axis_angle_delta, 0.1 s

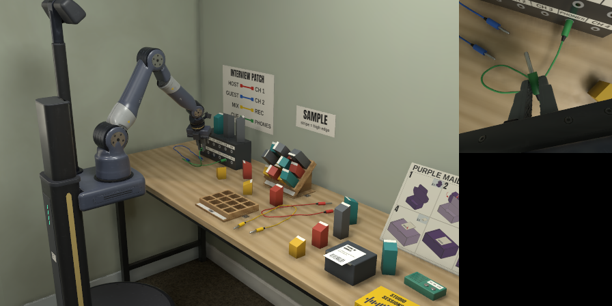R 565 80 121, 28 19 -94, 56 -83 0, 13. Base. Camera -781 -1901 884, 58 75 -31, 79 -61 -1

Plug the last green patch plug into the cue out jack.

position: 1.2 -0.5 0.4; rotation: 0.00 0.00 -1.00 9.6; gripper: 0.0
base: 0.0 0.0 0.0
